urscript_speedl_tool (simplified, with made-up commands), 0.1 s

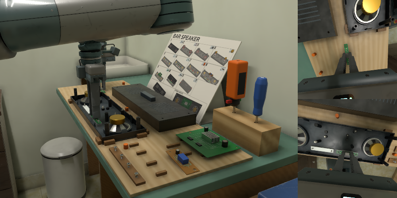R -178 323 852, 1 100 -1, 45 -1 -89, 22. L -217 338 1220, 0 100 -1, -91 0 -42, 11. Base. Camera 1167, 0 31 95, 100 1 0

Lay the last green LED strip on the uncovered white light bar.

right: speedl(in_tool([0.005, 0.113, -0.134, 0.05, -0.02, -0.04]), a=5)
right: rq_move(212)
left: speedl(in_tool([0.043, 0.023, -0.183, 0.00, 0.00, 0.00]), a=5)
left: rq_move(255)
set_base([0.000, 0.000, 0.00])
